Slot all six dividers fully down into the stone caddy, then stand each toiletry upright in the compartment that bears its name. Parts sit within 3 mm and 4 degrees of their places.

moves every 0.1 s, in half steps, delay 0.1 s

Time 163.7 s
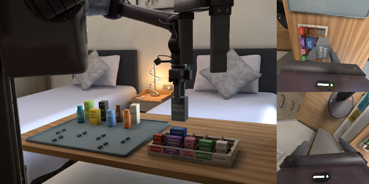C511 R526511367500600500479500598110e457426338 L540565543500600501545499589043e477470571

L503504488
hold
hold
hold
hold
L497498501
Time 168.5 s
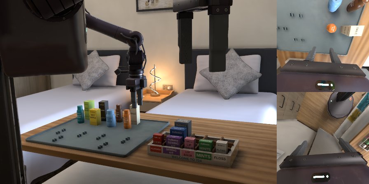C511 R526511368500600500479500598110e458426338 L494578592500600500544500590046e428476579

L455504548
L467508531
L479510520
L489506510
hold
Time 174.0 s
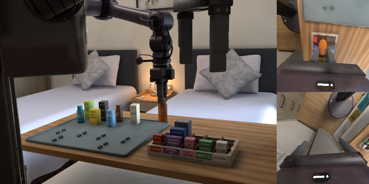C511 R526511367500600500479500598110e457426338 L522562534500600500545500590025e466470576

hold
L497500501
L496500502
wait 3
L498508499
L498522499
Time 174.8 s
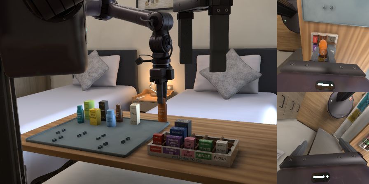C511 R526511367500600500479500598110e457426338 L522562534500600500545500590025e466471576

L498544499
L498560499
L497570501
L497570501e522518490
L498556499e520516491
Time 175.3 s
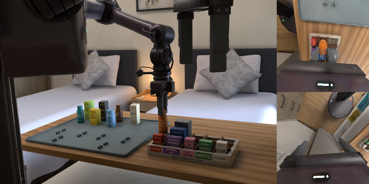C511 R526511367500600500479500598110e457426338 L522576534500600500545500590025e469476575

L498540499
L497526501
L497514501501500498511
L498508499
L498504499
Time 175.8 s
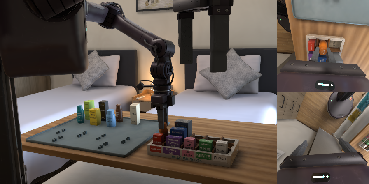C511 R526511367500600500479500598110e457426337 L522587534500600500545500589025e472479573

hold
hold
hold
hold
hold
L497484501
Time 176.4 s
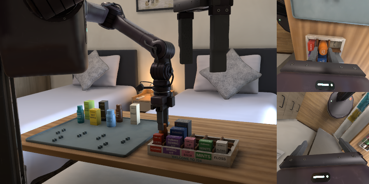C511 R526511367500600500479500598110e457426337 L522587534501600500545499590036e472479573

L497470501
L497458505
L493454512500500500528
L486464538500498500500
L476480567499496502500
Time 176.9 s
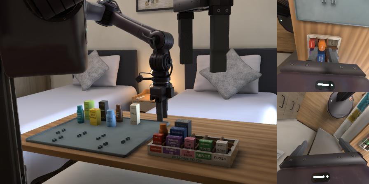C511 R526511367500600500479500598110e457426337 L521577538501600501544499590037e466476576

L468492588499496502500e439490519
L464498598500496500500e437492516
L465500600500496500500
L465500600500496500500
L466498599500496500500
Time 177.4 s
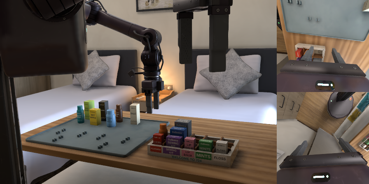C511 R526511368500600500479500598110e457426337 L512577564500600500540500591064e448475580

L466498599502494501500
L464500598502494501500
L466500599500496500500
L466498599500496500500
L464498598501496498500
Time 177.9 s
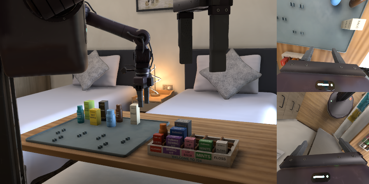C511 R526511368500600500479500598110e458426337 L504577590500600499537501593064e439475580

L464500598501496498500
L466500594502494501500
L472500581
L476502567502498501500
L483506548500498500500e521496501
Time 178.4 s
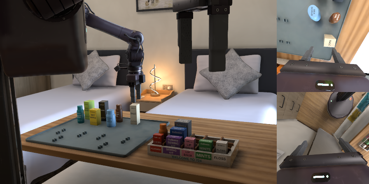C511 R526511368500600500479500598110e458426337 L495577615500600500533501594064e438476580

L490508529
L494502513
hold
L499498497
L499498497
hold
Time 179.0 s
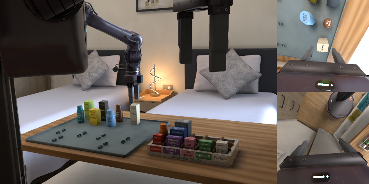C511 R526511368500600500479500598110e457426338 L494579621500600499532501595064e441476580

hold
hold
L499496495
hold
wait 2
L499508497
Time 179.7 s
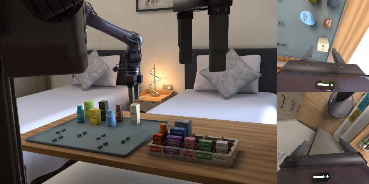C511 R526511368500600500479500598110e457426338 L494579621500600499532501595064e441476580

L499518497503500499500
L499526497503502499500
L498532496
L498528496
L499518497500500500477
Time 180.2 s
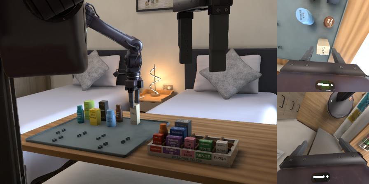C511 R526511368500600500479500598110e458426338 L494586620500600500533500594064e443477580

L498510499
L498506499
hold
hold
hold
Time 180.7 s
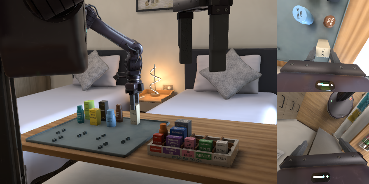C511 R526511368500600500479500598110e457426338 L494588620500600500533500594044e445478580

hold
L499498497500500500497
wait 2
L498484496
L499468495
L503452488501500498500
L509444473
L524450444500502500500
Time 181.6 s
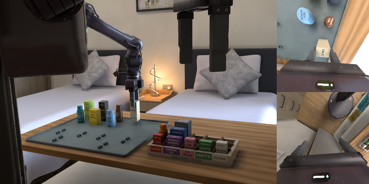C511 R526511368500600500479500598110e457426338 L495581619500600501533499594043e439476580

L537462419500504500500
L541470408500504500500
L541474405500504500500
L542476404500506500500
L541476405e527490502
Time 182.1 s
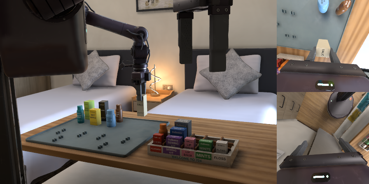C511 R526511368500600500479500598110e458426338 L505572596501600501537499593043e439475580

L541474405499504502500e535488500
L543474405500506500500e542488497
L541476405500506500500
L542474406498504499500
L540476407497504501500
